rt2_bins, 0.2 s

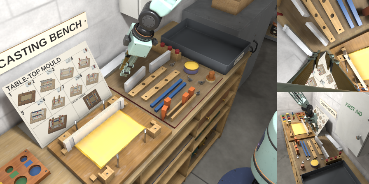R 791 260 168, 37 11 -92, -70 69 -20, 25. Camera 85 977 996, 47 -54 -70, -76 -65 0

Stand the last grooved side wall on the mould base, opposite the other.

0 143 94 123 140 118 103 219
